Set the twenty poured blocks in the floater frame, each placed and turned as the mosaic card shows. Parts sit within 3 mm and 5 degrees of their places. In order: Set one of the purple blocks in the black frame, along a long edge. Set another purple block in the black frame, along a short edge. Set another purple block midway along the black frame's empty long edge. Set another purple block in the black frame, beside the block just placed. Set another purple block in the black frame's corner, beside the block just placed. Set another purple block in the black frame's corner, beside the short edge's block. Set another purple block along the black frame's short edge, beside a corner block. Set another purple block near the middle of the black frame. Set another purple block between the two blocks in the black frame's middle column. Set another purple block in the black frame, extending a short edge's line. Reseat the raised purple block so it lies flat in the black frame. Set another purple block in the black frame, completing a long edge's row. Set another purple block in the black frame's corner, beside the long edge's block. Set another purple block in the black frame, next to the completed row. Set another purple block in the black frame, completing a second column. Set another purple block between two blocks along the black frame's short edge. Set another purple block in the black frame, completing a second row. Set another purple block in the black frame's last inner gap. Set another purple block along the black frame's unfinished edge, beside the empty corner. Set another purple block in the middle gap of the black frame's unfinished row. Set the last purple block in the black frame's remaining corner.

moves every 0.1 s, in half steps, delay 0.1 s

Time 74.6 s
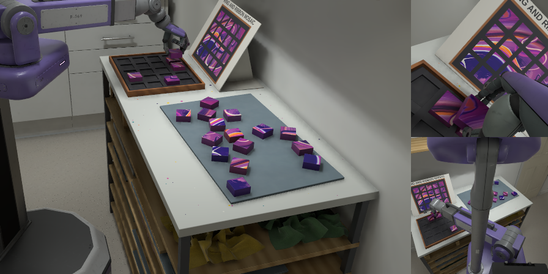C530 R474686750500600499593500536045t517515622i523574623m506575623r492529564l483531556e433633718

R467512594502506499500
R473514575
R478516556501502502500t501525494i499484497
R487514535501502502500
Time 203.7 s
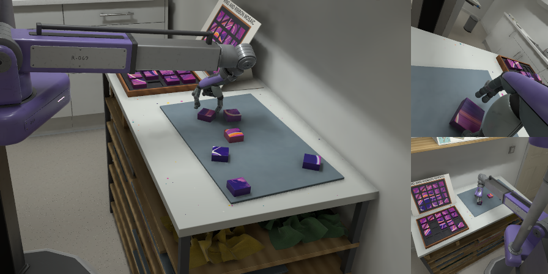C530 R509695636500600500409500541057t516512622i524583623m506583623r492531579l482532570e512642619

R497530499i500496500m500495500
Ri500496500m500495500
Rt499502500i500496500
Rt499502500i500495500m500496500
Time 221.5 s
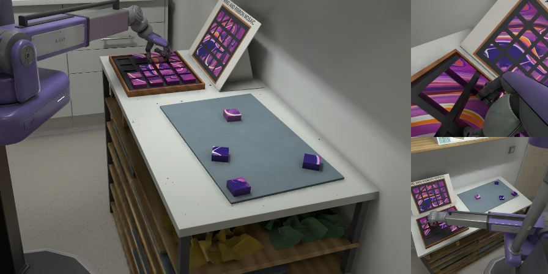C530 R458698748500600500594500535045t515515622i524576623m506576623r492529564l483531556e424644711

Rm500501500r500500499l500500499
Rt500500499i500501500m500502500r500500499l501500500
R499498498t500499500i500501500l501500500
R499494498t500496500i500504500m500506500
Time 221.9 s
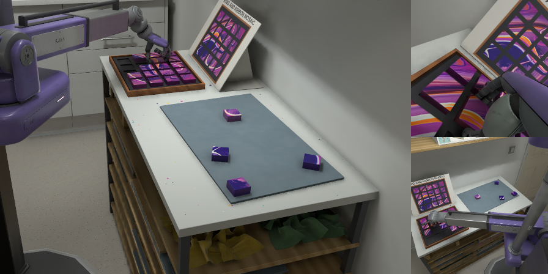C530 R458698748501600500594499535049t516513622i524578623m506577622r492529565l483531556e424644711

R501486497t500496500m500506500
R501476497t500498500m500507501
R501470497t500501500
R502478499
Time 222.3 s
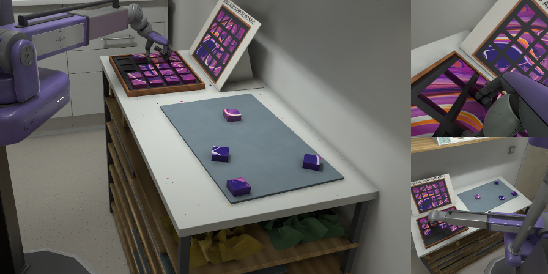C530 R458694748500600500594499535057t515510622i524581623m506583623r492529565l483531556e424641711

Ri500502500m500500499r500500503l500500502
Rt500501500i500501500m500498500r500499505l500500509
R499498498m500498500r499502509l500500507
Rt500501500r499502507l499501509
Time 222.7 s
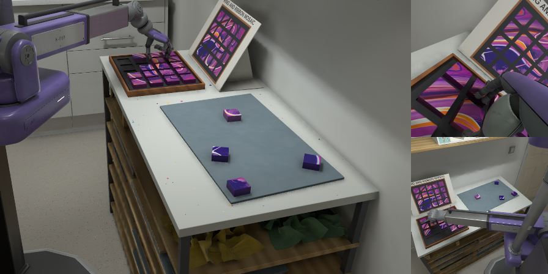C530 R458693748500600500594500535056t515512622i524582623m506583623r492528570l483530562e424640711

Rr499501504l500501506
R502496495498502501500t500498500i500502500m500502500r500501503l500501505
R511486483i500503500m500503500r500501503l500501503
R524474466500502500500
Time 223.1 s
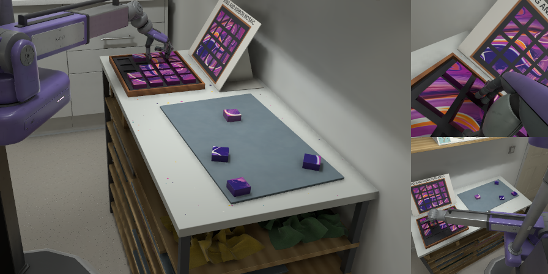C530 R459692747500600499594500535058t515511622i524584623m506584623r492531576l482531568e425639710

R543472437502506499500l500501502
R560478414500508500500r500500501l500501502
R572484398500510500500
R577488391500510500500
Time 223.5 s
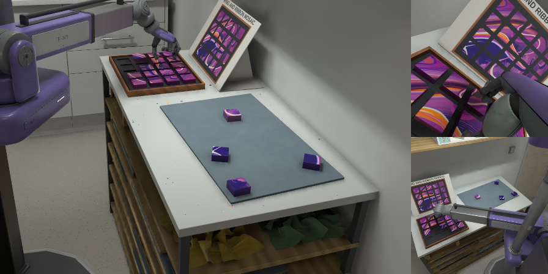C530 R470688732500600500595500530060t515510622i524585623m506585623r492531578l482532570e434635697

R577494391500510500500
R577498391500510500500
R579498387500512500500
R577498388499512498500
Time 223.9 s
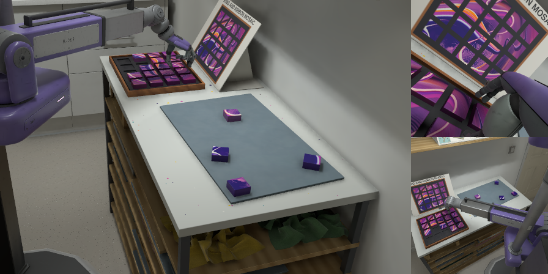C530 R486687710500600501597500523060t515510622i524585623m506585623r492531578l482532570e446635678

R576498389497512499500
R576498389497510499500
R577498391500510500500
R578498390500512500500
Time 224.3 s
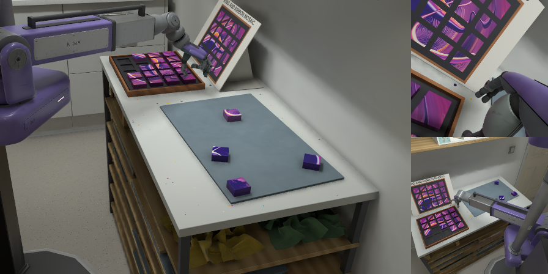C530 R502687688500600500599500516060t515510622i524585623m506585623r492531578l482532570e458635661

R576500389499512498500
R576498389499510498500
R577498388499510498500
R577498388499512498500
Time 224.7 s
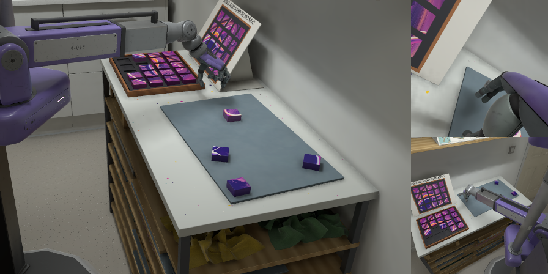C530 R518687665500600501600500508060t515510622i524585623m506585623r492531578l482532570e471635643

R575498392499512498500
R575498392499510498500
R576498389498510501500
R577498388498512501500
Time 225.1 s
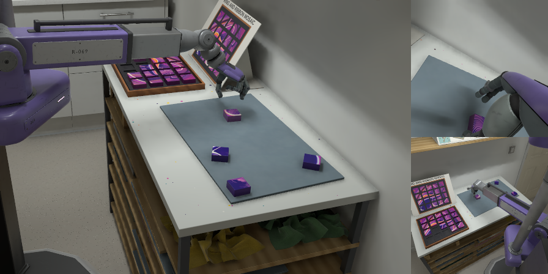C530 R534688644499600500600501501060t515510622i524585623m506585623r492531578l482532570e484635627

R577498388499512498500
R574498390499510498500
R574498390499510498500
R575498392499512498500
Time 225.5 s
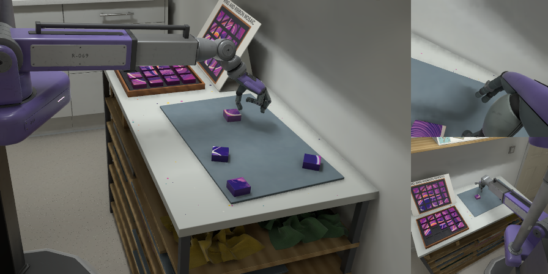C530 R550688621499600500600501494060t515510622i524585623m506585623r492531578l482532570e498635610

R575496392499512498500
R574496390499510498500
R576496389499510498500
R576498389499510498500
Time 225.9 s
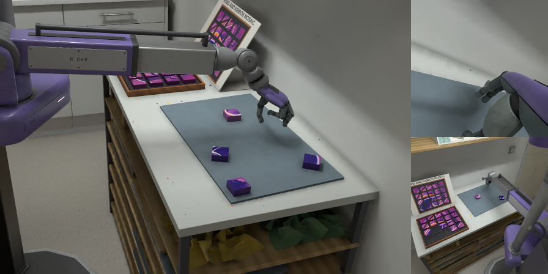C530 R566688599499600500599501486060t515510622i524585623m506585623r492531578l482532570e513635594

R573500393499512498500
R569502398499512498500
R563506408499510498500
R556512419499508498500
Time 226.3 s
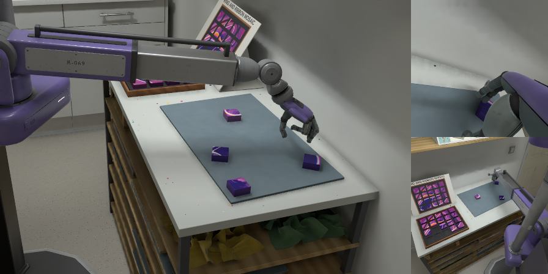C530 R581689578499600500598501479060t515510622i524585623m506585623r492531578l482532570e528636578

R544516435499506498500
R532516450500504500500
R519516469
R509514483499502498500
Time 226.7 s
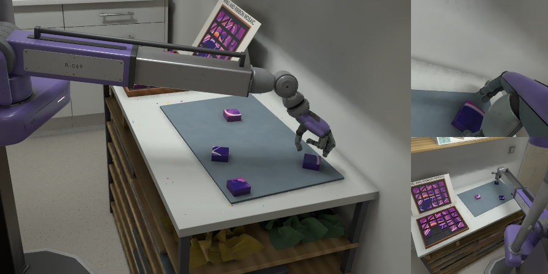C530 R589692568499600500597501476060t515510622i524585623m506585623r492531578l482532570e536639570

hold
hold
R497496499500500500500
hold
hold
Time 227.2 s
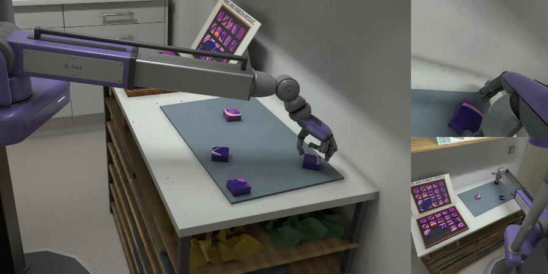C530 R589694567500600500597500475060t515510622i524585623m506585623r492531578l482532570e536640569

hold
hold
R496496500
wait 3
R497520499t500504500i500498500m500496500
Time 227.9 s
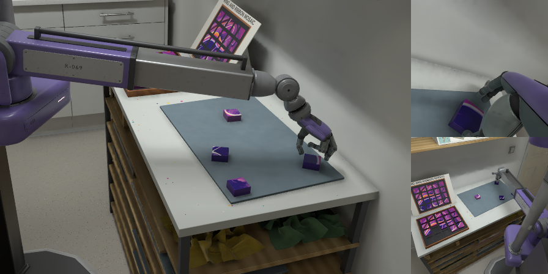C530 R589693567500600500597500475060t515510622i524585623m506585623r492531578l482532570e536640570

R495538498t500505500i500496500m500495500
R496532497m500495500
Ri500496500m500494500
R497500499i500497500m500494500
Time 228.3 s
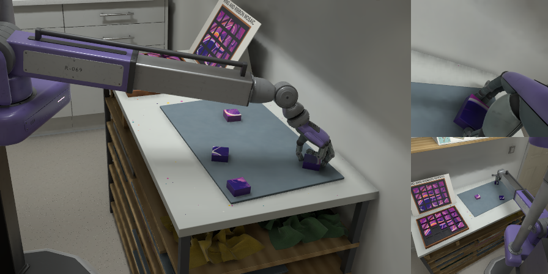C530 R588699567500600500597500475051t515514622i524581623m506579623r492531578l482532570e536645569

Rt500502500i500496500m500494500
Rt499498500i500496500m500500499
Ri500496500
Ri500495500
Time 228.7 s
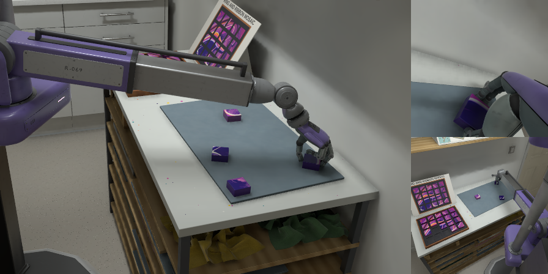C530 R588699567500600500597500475049t515513622i524577623m506577623r492531578l482532570e535645570

Rt500504500i500497500m500498500
Rt501514498i499494499m500493499r500499497l501500498
Rt502523496i499490499m500489498r500499496l501499496
Rt502524494i499488498m500489497r500499496l502499496
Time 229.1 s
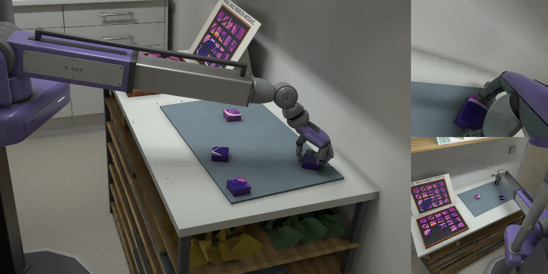C530 R588699567500600500597500475046t515515622i524575623m506575623r492531576l482532568e535645570

R499490498t502524494i499486498m500488497r500499496l502499496
R499478498t502524494r500499496l502500496
R499460498m499487497r500499496l501499496
R497442499r500499496l501499496
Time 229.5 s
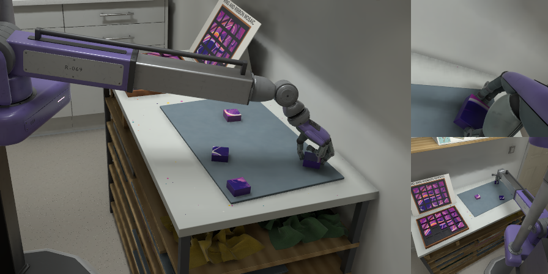C530 R589696567500600500597500475045t515515622i524575623m507575623r492529572l484531563e536642570

R497444499r500499496l500499496
R497466499
Rr500499496l500500498
Rr500499496l500501498
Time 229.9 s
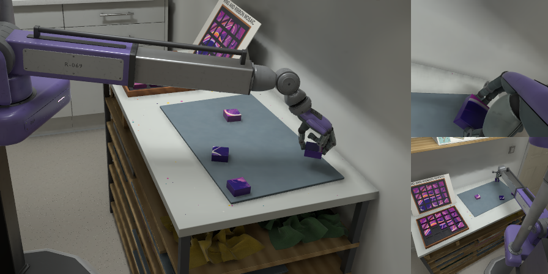C530 R588689567500600500597500475045t515515622i524575623m506575623r492528568l483530558e535636570

hold
R496496500
R486490512500498500500r500501498
R472484532500496500500
R450482558500494500500
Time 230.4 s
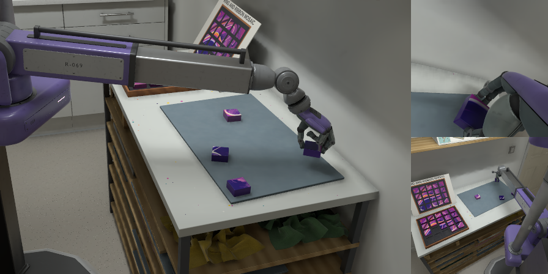C530 R586687570500600500597500476045t515515622i524575623m506575623r492528565l483531557e533635572

R432484579500492500500r500501498
R418488596500490500500
R414492600500490500500
R410496605501490502500
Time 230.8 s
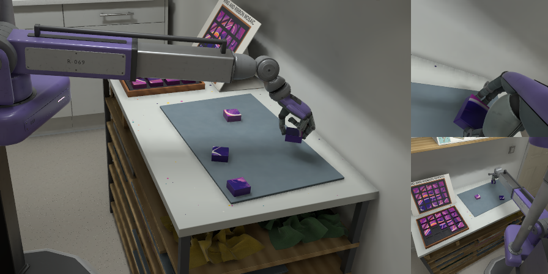C530 R571685588500600499598500482045t515515622i524575623m506575623r492529565l483531557e518633586

R410498605501490502500
R411498604501490502500
R411498604503490501500
R411498604503490501500
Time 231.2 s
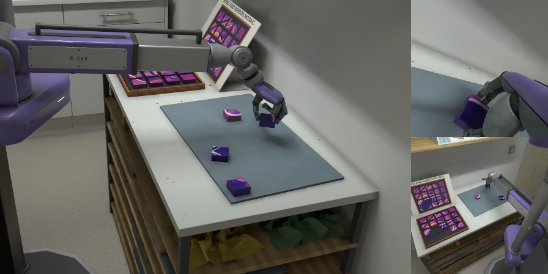C530 R553685610500600500599500489045t515515622i524575623m506575623r492529564l483531557e501633602

R413498603500490500500
R413498603500490500500
R411498607501488502500
R412498606501488502500
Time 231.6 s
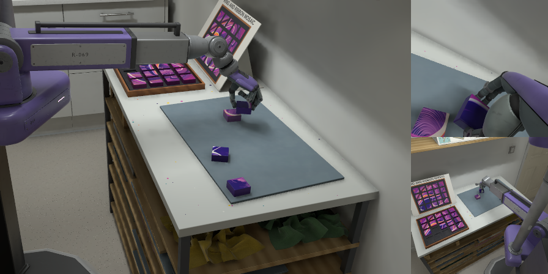C530 R535685631500600499600500496045t515515622i524575623m506575623r492529564l483531557e484633618

R413498603501490502500
R413498603501490502500
R411498607503490501500
R412498606503490501500
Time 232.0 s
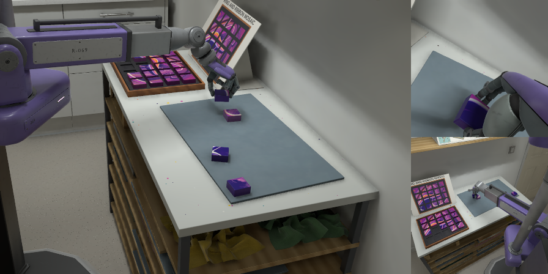C530 R517685653500600499600500504045t515515622i524575623m506575623r492529564l483531557e469633634

R411498604501490502500
R413498603501488502500
R412496606501488502500
R413496603501490502500
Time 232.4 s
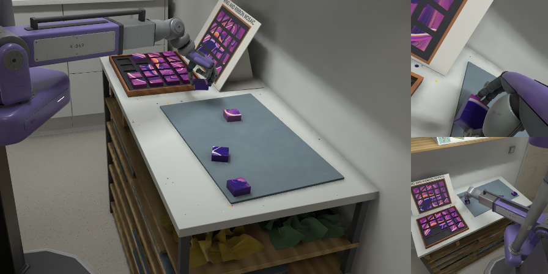C530 R500685674500600500599500511045t515515622i524575623m506575623r492529564l483531557e454633649

R412498606501490502500
R413498603501490502500
R414498605500488500500
R414498605502488499500
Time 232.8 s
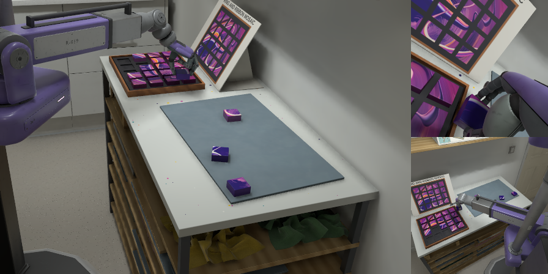C530 R482685696500600499598500518045t515515622i524575623m506575623r492529564l483531557e440633667

R413498603503490501500
R413498603501490502500
R414498605501490502500
R416500604501490502500
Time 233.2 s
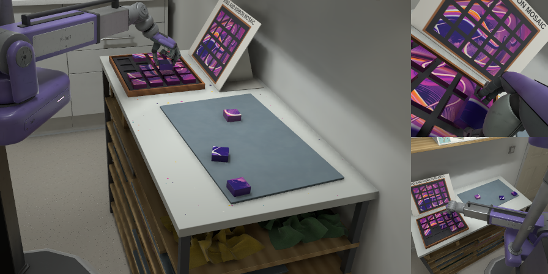C530 R464685717500600499597500525045t515515622i524575623m506575623r492529564l483531557e427633684

R417502599501490502500
R426508589501490502500
R434512578503490501500
R449516560
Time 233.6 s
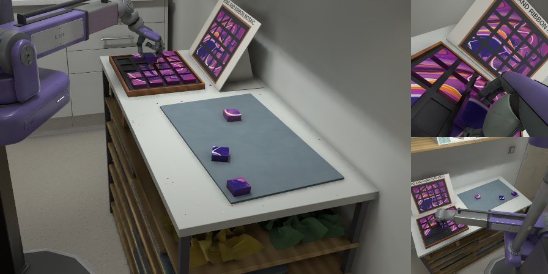C530 R448687736500600499595500531045t515515622i524575623m506575623r492529564l483531557e415634700

R463516544503496501500
R476516527501496502500
R487512514
R497508504
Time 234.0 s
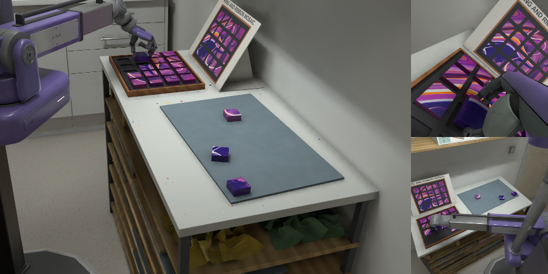C530 R442691743500600500594500534045t515515622i524575623m506575623r492529564l483531557e410637705

hold
R501498497
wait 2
R501498497
hold
R504500495
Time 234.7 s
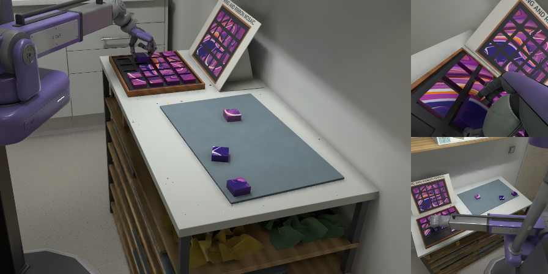C530 R442691743500600500594500534045t515515622i524575623m506575623r492529564l483531557e410638705

hold
hold
Rt501524494r499500498
hold
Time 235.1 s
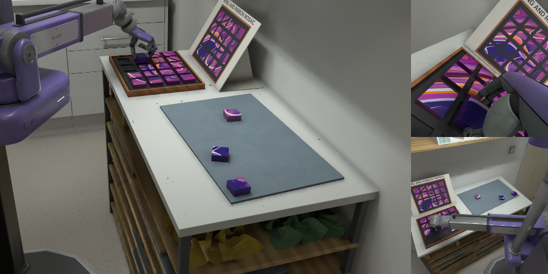C530 R443691743500600500594500534045t515515622i524575623m506575623r492529564l483531557e411638705

hold
R502508499
R502518499
R502522499
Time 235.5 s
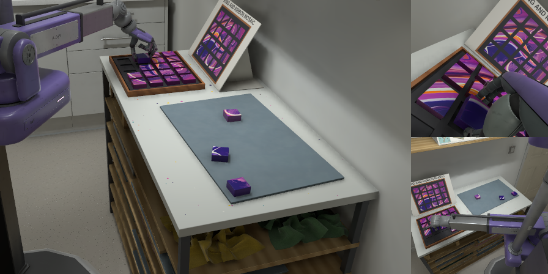C530 R443693743500600500594500534045t514515622i524575623m506575623r492529564l483531556e411640705

R501518497
R501516497
R499512498
R499506498
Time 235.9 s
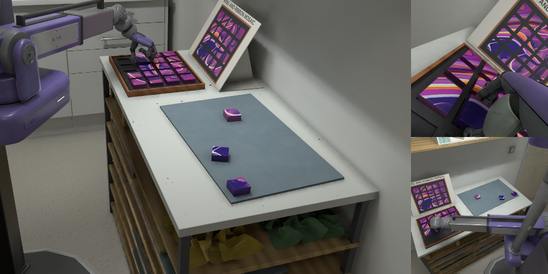C530 R443697743500600500594500534045t514515622i524575623m506575623r492529564l483531556e411643706

hold
hold
hold
R501502497t501512498i499493499m500493498r500500499
R501506497t500501500i500501500m500501500r500500499l500500499
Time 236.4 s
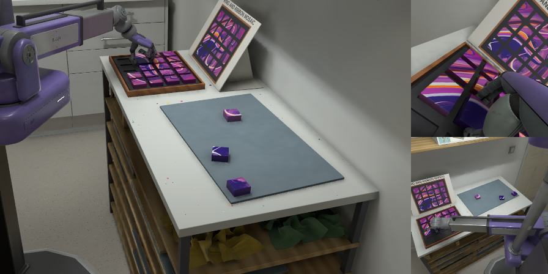C530 R443698743500600500594500534045t514515622i524575623m506575623r492529564l483531556e411643705

R501506497t500499500r499500500l499500500
Ri500501500m500501500r499500500l500500501
R501502497500500500500t500499500m500501500r500500501l500500501
Ri500501500m500502500r501500500
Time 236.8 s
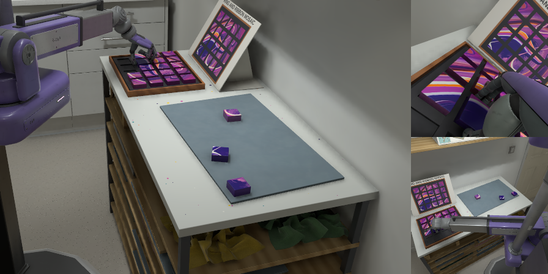C530 R443698743500600500594500534048t515513622i524577623m506576622r491529565l482531556e411644705

R501496497t500495500i500505500m500506501l501500500
R501488497m500507501r500500499
R502476499t500497500i500503500m500507501
R502470499t500501500m500507500
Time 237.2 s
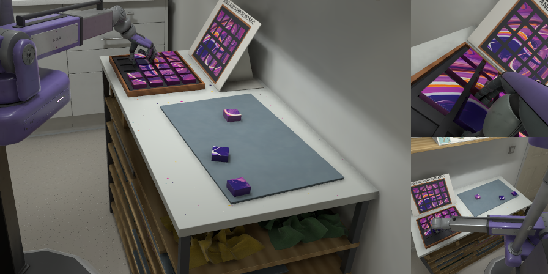C530 R443696743500600500594500534057t515509622i524581623m506580623r492529565l483531556e410642705

R501480497
Rm500501500
Rt500502500i500502500m500499500r500500503l500501504
Ri500501500m500498500r500499506l500500506
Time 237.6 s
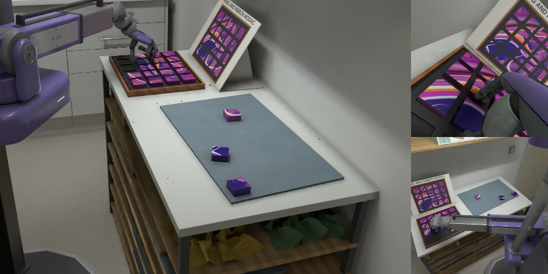C530 R443694742500600500594500534057t515511622i524581623m506584623r492529565l483531557e411640705

Rt500502500r500502509l500500510
R504490491t500499500i500503500m500502500l500499508
R511478475500504500500r500501504l500501507
R525470450500510500500r499501503l500501505
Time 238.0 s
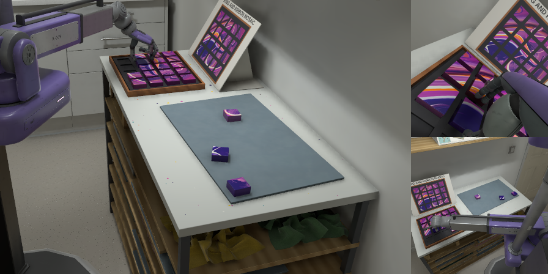C530 R444692741500600500594500533058t515511622i524584623m506584623r492530574l482531567e411639704

R536472425500518500500r499501503
R546480406500522500500
R554486395500524500500l500501502
R556492391500524500500
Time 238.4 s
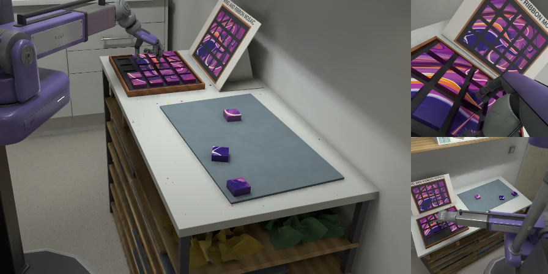C530 R453688723500600501598500519060t514510622i524585623m506585623r491531578l482532570e417635690

R557496388499524498500
R558498386497524499500
R559498385498524501500
R558500386498524501500
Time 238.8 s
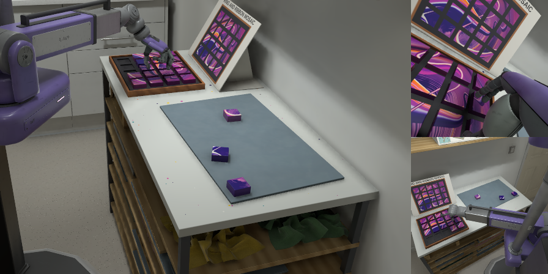C530 R464687701500600500600500503060t514510622i524585623m506585623r491531578l481532570e425634674

R558500383499526498500
R557498384499526498500
R557498381499526498500
R556498379498524501500
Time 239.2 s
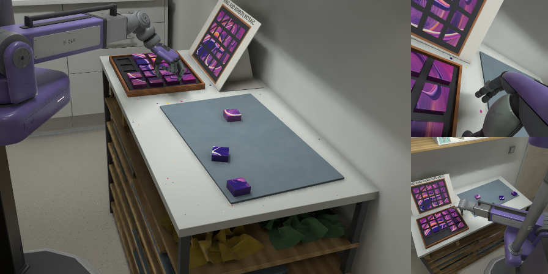C530 R476687678500600501599500485060t514510622i524585623m506585623r491531578l481532570e434634657

R557500377498524501500
R557500377497524499500
R556500378499524498500
R553498377499526498500
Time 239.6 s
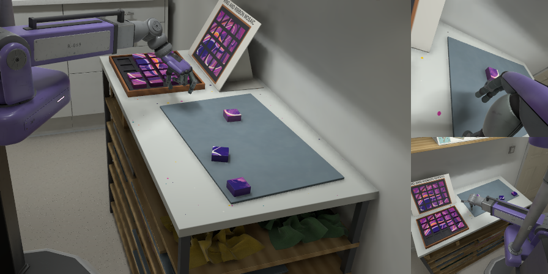C530 R488688653500600501595501469060t514510622i524585623m506585623r491531578l481532570e443634640

R552498375499526498500
R551498373497524499500
R551498373497524499500
R551498373497524499500
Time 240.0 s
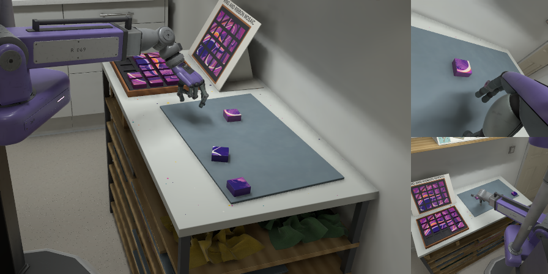C530 R498687628500600500588501453060t514510622i524585623m506585623r491531578l481532570e452634623

R550498372499526498500
R547498371499526498500
R545498372499524498500
R544498370497524499500
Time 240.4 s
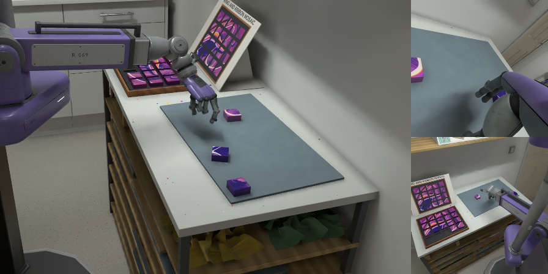C530 R508687602500600501579501439060t514510622i524585623m506585623r491531578l481532570e461634605

R544498370497526499500
R542498374497526499500
R539498373499524498500
R539498373500524500500
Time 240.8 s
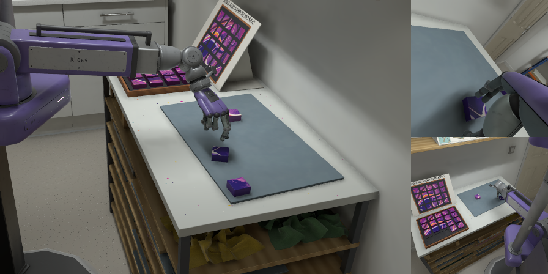C530 R517687576500600501567501426060t514510622i524585623m506585623r491531578l481532570e471634588

R539498373498524501500
R537500377497524499500
R536502379497524499500
R533506390499522498500
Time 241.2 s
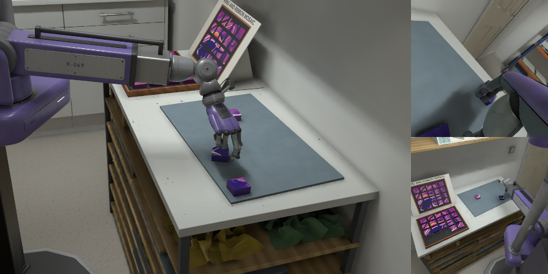C530 R524688552499600501554501416060t514510622i524585623m506585623r491531578l481532570e482635571

R530510398499520498500
R524514416497518499500
R519516435497514499500
R514518456
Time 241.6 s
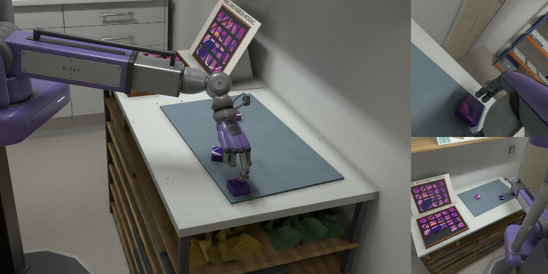C530 R530691534500600500543501410060t514510622i524585623m506585623r491531578l481532570e490637558

R506516474499504498500
R502512487
R500504496500502500500
hold
